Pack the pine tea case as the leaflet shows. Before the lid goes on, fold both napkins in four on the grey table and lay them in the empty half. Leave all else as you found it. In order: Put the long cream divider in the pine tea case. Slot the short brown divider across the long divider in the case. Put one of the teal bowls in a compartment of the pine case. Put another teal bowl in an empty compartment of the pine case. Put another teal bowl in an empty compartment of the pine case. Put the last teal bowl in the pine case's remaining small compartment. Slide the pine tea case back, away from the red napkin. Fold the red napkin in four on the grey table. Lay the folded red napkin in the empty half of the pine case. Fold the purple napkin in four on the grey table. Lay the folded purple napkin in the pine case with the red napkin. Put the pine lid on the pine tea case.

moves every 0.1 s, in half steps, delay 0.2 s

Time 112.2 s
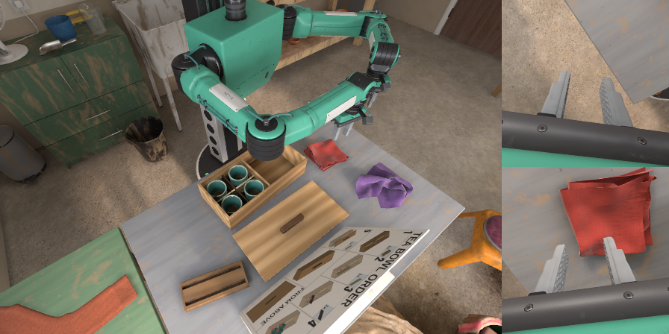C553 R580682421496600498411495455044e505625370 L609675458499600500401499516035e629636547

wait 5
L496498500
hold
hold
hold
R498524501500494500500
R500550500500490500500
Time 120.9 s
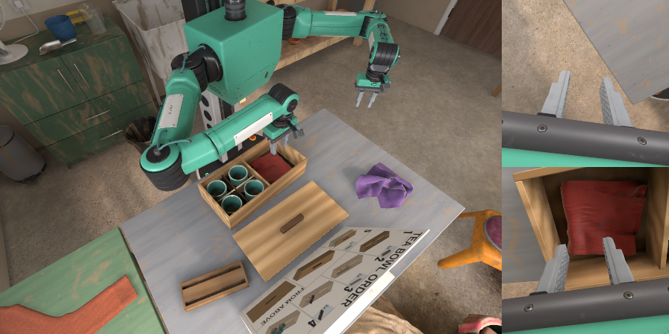C553 R520675401500600500424500435040e444626349 L608675458499600500401499515035e629636547

R562484472500514500500 L514518415500536500500
R584506463502520499500 L517520409500540500500
R596518459501522497500e567508505 L515520405499544498500
R598520458499522498497e571508507 L515520403499544498500
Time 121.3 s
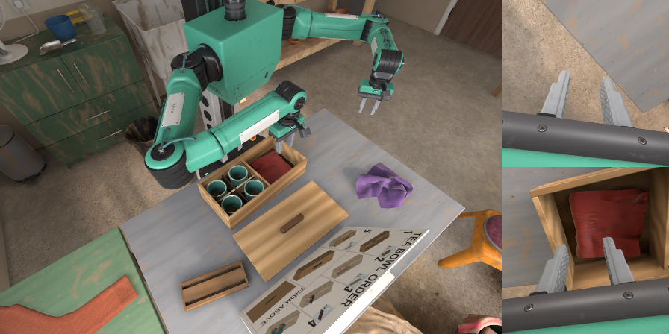C553 R527672398500600500420500440040e449625349 L610677447500600500405500531035e629637537

R597520461499522498500e572508509 L514520402497544499500
R599524460499524498500e573512513 L516522403497544499500
R599520457499524498500e575508516 L516520403497544499500
R598520458499522498500 L515520403497542499500
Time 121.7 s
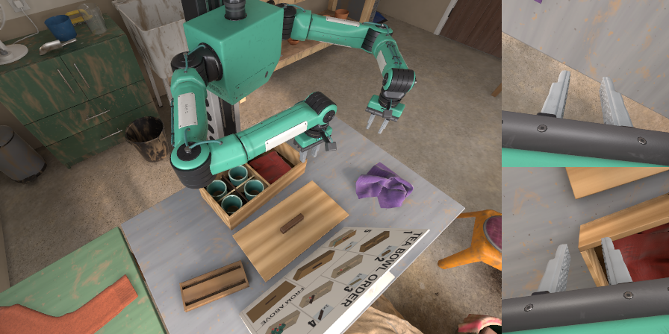C553 R547676390500600501412501453037e463626350 L614682427500600500419500559035e627638518

R598520458499522498500 L513516413497538499500
R598520458498524496500 L511512432499530498500
R599520457498524496500 L507506461499518498500
R596520459499522498497
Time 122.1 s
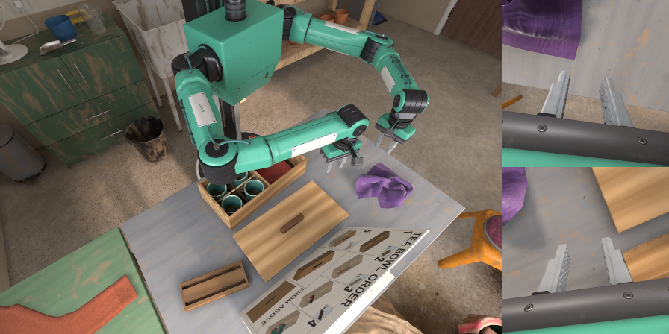C553 R568681381500600501405501468037e478628355 L618686407500600499440501580035e621639500

R590518464499520498497 L501496502497502499500
R574514470498518496500 L499496503
R544508480
R514502493499504498500
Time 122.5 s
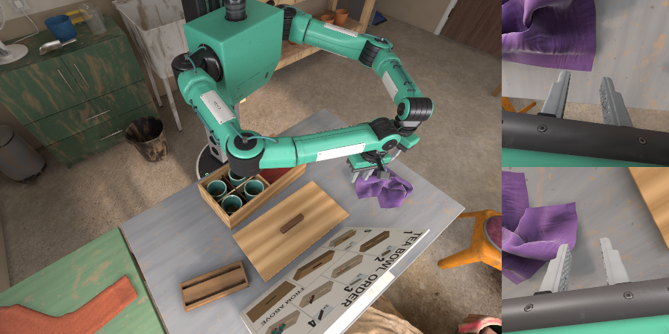C553 R588685373501600501401501484034e494630362 L620687402501600499447501585035e619639496

hold
hold
hold
hold
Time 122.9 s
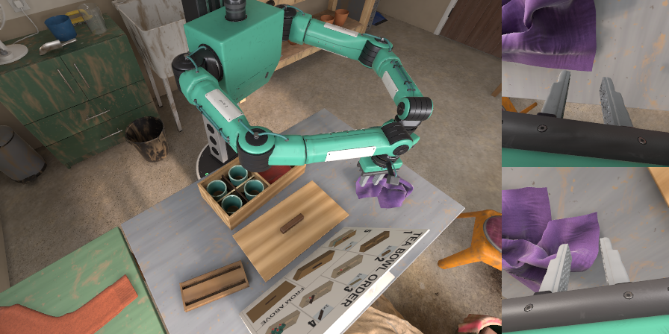C553 R594687370502600500401502489034e499630365 L620687402501600499447502585035e619639496

hold
hold
L499498503
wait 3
R495518498 L497518499
R493540495 L497538499500502500500
